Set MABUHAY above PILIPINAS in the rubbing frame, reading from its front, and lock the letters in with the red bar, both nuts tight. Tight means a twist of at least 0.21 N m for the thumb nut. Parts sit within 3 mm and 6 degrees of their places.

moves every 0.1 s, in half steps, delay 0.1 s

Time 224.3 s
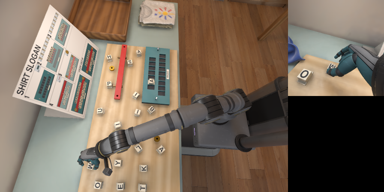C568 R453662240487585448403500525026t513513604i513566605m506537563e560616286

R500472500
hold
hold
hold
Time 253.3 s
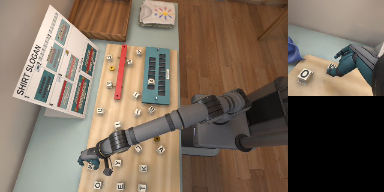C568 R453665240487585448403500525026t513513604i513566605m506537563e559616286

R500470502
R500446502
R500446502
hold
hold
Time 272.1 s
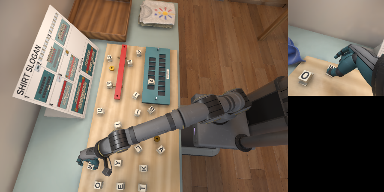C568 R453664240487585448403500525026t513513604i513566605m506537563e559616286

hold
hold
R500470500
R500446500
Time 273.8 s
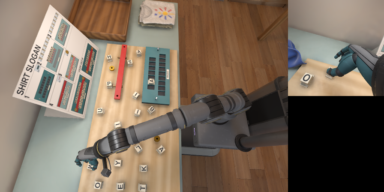C568 R453660240487585448403500525026t513513604i513566605m506537563e560616286

R500538502
R500526502
hold
hold
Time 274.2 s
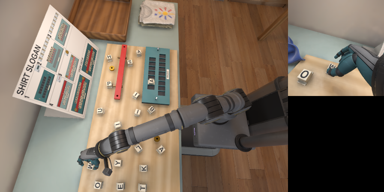C568 R453665240487585448403500525026t513513604i513566605m506537563e559616286

hold
R500470502
R500446502
R500446502
hold
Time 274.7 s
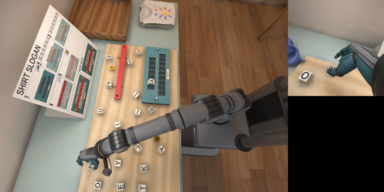C568 R453659240487585448403500525026t513513604i513566605m506537563e560615286

hold
hold
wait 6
R500512502
R500526502
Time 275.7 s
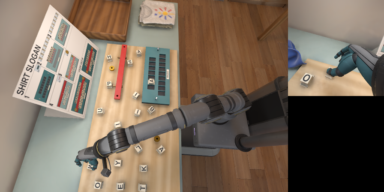C568 R453658240487585448403500525026t513513604i513566605m506537563e560615286

R500538502
R500538502
R500526502
hold
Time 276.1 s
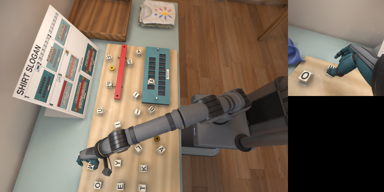C568 R453664240487585448403500525026t513513604i513566605m506537563e559616286

hold
hold
R502470500
R502446500
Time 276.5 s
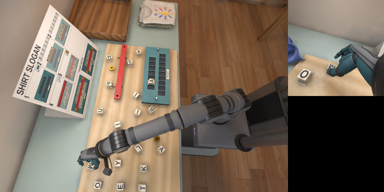C568 R453664240487585448403500525026t513513604i513566605m506537563e559616286

R500448502
R500472502
hold
hold
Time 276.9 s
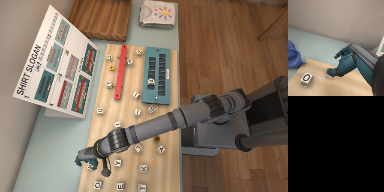C568 R453657240487585448403500525026t513513604i513566605m506537563e560615286

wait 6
R500512502
R500528502
R500538502
R500538502
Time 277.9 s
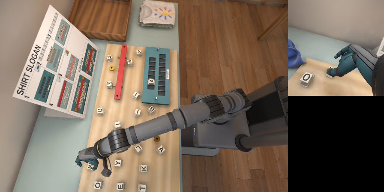C568 R453660240487585448403500525026t513513604i513566605m506537563e560616286

R500526502
hold
R500502502
hold
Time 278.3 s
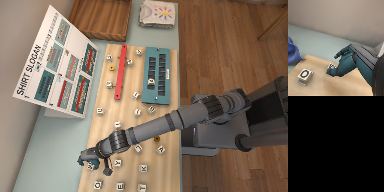C568 R453665240487585448403500525026t513513604i513566605m506537563e559616286

hold
R500470502
R500446502
R500446502
hold
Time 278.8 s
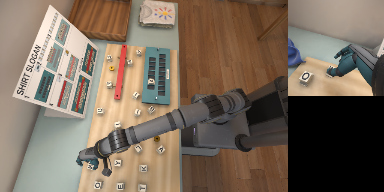C568 R453658240487585448403500525026t513513604i513566605m506537563e560615286

hold
hold
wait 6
R500512502
R500528502
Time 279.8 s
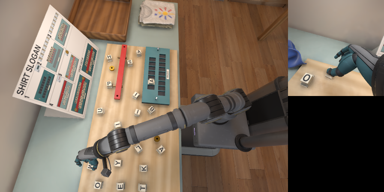C568 R453658240487585448403500525026t513513604i513566605m506537563e560615286

R500538502
R500538502
R500524502
R500512502
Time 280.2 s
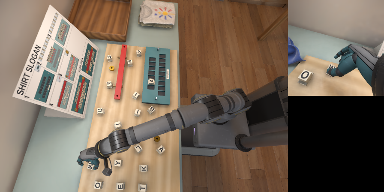C568 R453664240487585448403500525026t513513604i513566605m506537563e559616286

hold
hold
hold
R500470500
R500446500
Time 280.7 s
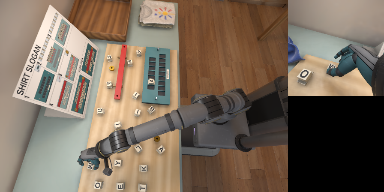C568 R453664240487585448403500525026t513513604i513566605m506537563e559616286

R500446502
hold
R500492502
hold
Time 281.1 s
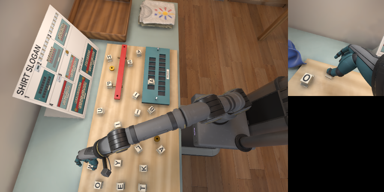C568 R453657240487585448403500525026t513513604i513566605m506537563e560615286

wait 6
R500512502
R500526502
R500538502
R500538502
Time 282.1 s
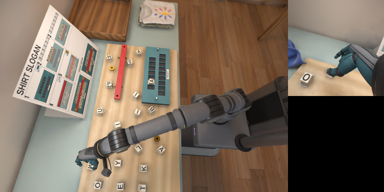C568 R453660240487585448403500525026t513513604i513566605m506537563e560616286

R500526502
hold
hold
hold
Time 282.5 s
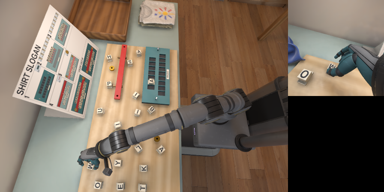C568 R453665240487585448403500525026t513513604i513566605m506537563e559616286

R500470502
R500446502
R500448502
hold
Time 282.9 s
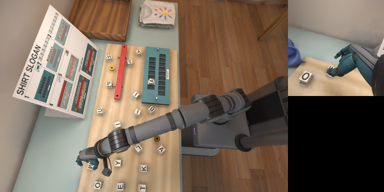C568 R453658240487585448403500525026t513513604i513566605m506537563e560615286

R500492500
hold
hold
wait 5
R500512502
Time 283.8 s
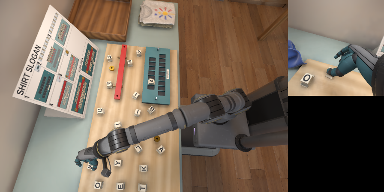C568 R453657240487585448403500525026t513513604i513566605m506537563e560615286

R500528502
R500540502
R500538502
R500526502
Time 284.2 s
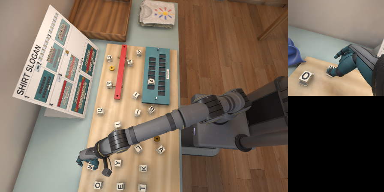C568 R453663240487585448403500525026t513513604i513566605m506537563e559616286

hold
hold
hold
R500470502
R500444502
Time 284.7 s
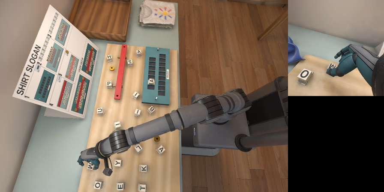C568 R453665240487585448403500525026t513513604i513566605m506537563e559616286

R500446502
hold
R500492502
hold
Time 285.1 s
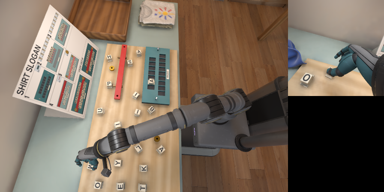C568 R453657240487585448403500525026t513513604i513566605m506537563e560615286

hold
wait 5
R500514502
R500528502
R500538502
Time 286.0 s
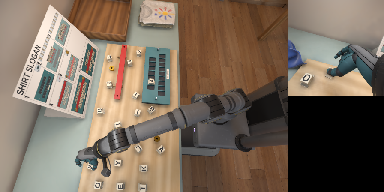C568 R453658240487585448403500525026t513513604i513566605m506537563e560615286

R500538502
R500526502
hold
hold
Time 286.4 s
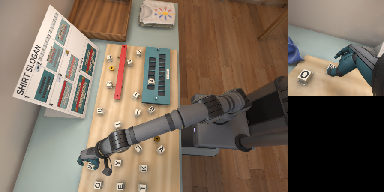C568 R453665240487585448403500525026t513513604i513566605m506537563e559616286

hold
R500470500
R500446500
R500446502
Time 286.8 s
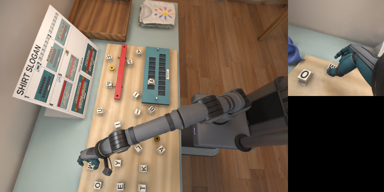C568 R453661240487585448403500525026t513513604i513566605m506537563e560616286

hold
R500492502
hold
hold
hold
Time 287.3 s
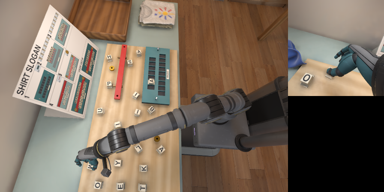C568 R453657240487585448403500525026t513513604i513566605m506537563e560615286

hold
hold
R500498502
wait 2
R500514502
R500528502
R500538502
R500536502
R500526502
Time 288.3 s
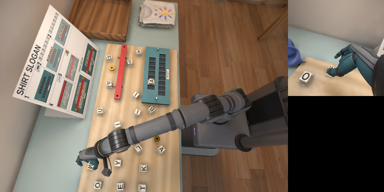C568 R453662240487585448403500525026t513513604i513566605m506537563e559616286

hold
hold
hold
R500470500
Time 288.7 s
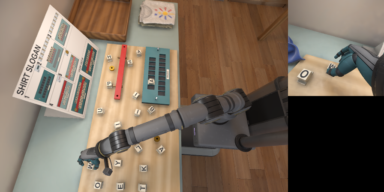C568 R453665240487585448403500525026t513513604i513566605m506537563e559616286

R500446500
R500446502
hold
hold
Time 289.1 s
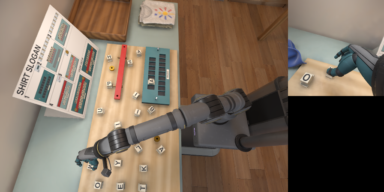C568 R453658240487585448403500525026t513513604i513566605m506537563e560615286

hold
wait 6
R500512502
R500526502
R500538500
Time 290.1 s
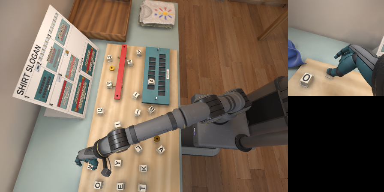C568 R453660240487585448403500525026t513513604i513566605m506537563e560615286

R500538500
R500526500
R500512502
hold
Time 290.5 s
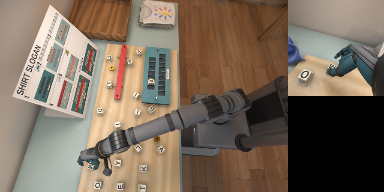C568 R453665240487585448403500525026t513513604i513566605m506537563e559616286

hold
hold
R500470502
R500446502
R500446502
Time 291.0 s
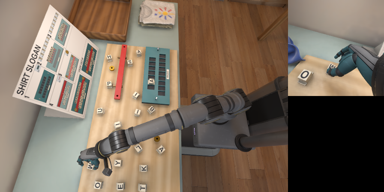C568 R453661240487585448403500525026t513513604i513566605m506537563e560616286

hold
hold
hold
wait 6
R500512502
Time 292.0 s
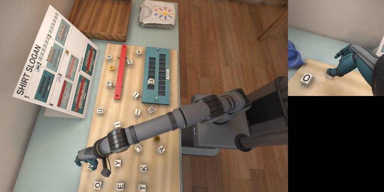C568 R453657240487585448403500525026t513513604i513566605m506537563e560615286

R500528502
R500538502
R500538502
R500526502
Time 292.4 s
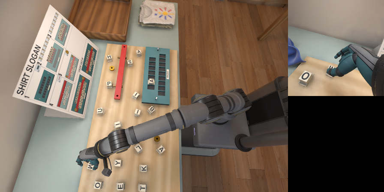C568 R453663240487585448403500525026t513513604i513566605m506537563e559616286

hold
hold
hold
R502470502
R502446500
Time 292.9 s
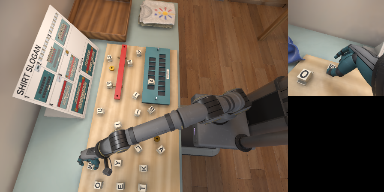C568 R453665240487585448403500525026t513513604i513566605m506537563e559616286

R500446500
hold
R500492502
hold
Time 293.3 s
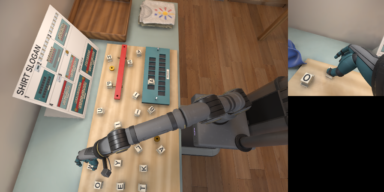C568 R453657240487585448403500525026t513513604i513566605m506537563e560615286

hold
hold
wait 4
R500512502
R500528502
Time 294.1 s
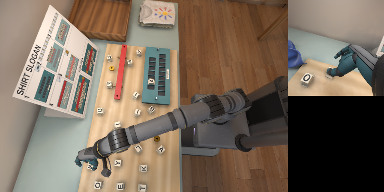C568 R453658240487585448403500525026t513513604i513566605m506537563e560615286

R500538502
R500538502
R500526502
hold
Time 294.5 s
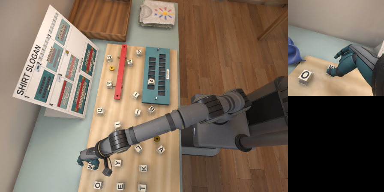C568 R453664240487585448403500525026t513513604i513566605m506537563e559616286

hold
hold
R500470502
R500444502
R500446502
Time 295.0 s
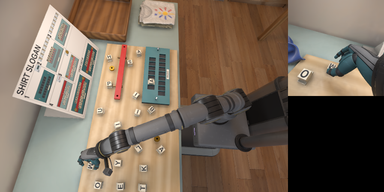C568 R453662240487585448403500525026t513513604i513566605m506537563e560615286

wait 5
R500498502
hold
hold
hold
R500514502
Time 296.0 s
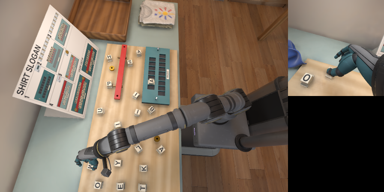C568 R453657240487585448403500525026t513513604i513566605m506537563e560615286

R500528502
R500538500
R500536500
R500526500
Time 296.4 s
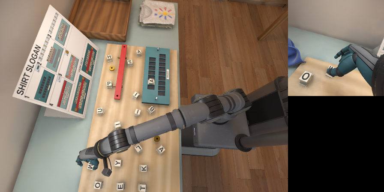C568 R453662240487585448403500525026t513513604i513566605m506537563e559616286

hold
hold
hold
R500470502
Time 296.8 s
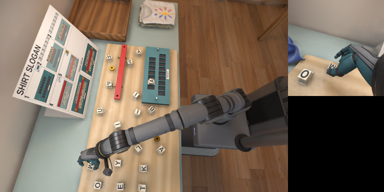C568 R453665240487585448403500525026t513513604i513566605m506537563e559616286

R500446502
R500446502
hold
hold
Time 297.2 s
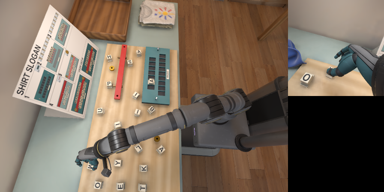C568 R453658240487585448403500525026t513513604i513566605m506537563e560615286

R500498502
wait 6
R500512502
R500528502
R500538502
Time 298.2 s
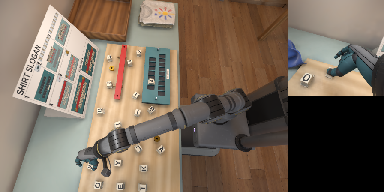C568 R453660240487585448403500525026t513513604i513566605m506537563e560615286

R500538502
R500526502
hold
hold
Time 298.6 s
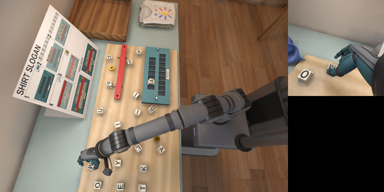C568 R453665240487585448403500525026t513513604i513566605m506537563e559616286

hold
R500470502
R500446502
R500446502
hold
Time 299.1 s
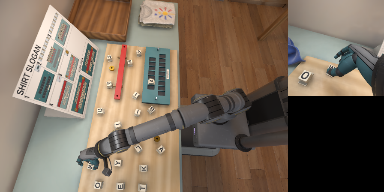C568 R453659240487585448403500525026t513513604i513566605m506537563e560615286

hold
hold
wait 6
R500512502
R500526502
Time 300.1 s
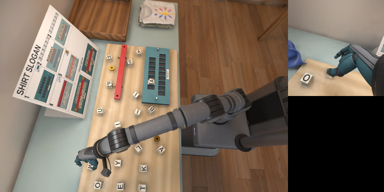C568 R453658240487585448403500525026t513513604i513566605m506537563e560615286

R500538502
R500538500
R500526500
hold
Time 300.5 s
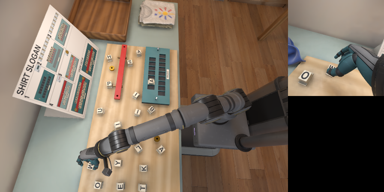C568 R453663240487585448403500525026t513513604i513566605m506537563e559616286

hold
hold
R500470502
R500446502
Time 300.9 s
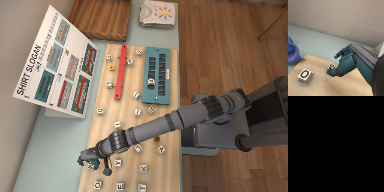C568 R453665240487585448403500525026t513513604i513566605m506537563e559616286

R500446502
hold
R500492502
hold
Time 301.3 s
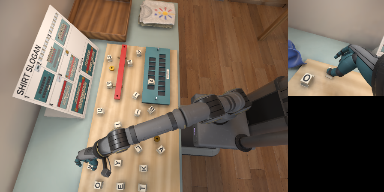C568 R453657240487585448403500525026t513513604i513566605m506537563e560615286

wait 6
R500512502
R500528502
R500538502
R500538502
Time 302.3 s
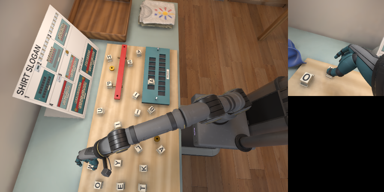C568 R453660240487585448403500525026t513513604i513566605m506537563e560616286

R500526502
hold
hold
hold
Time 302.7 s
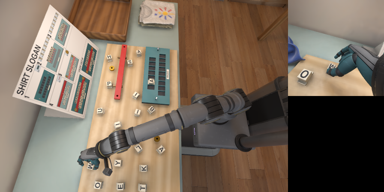C568 R453665240487585448403500525026t513513604i513566605m506537563e559616286

R500470502
R500446502
R500446502
hold
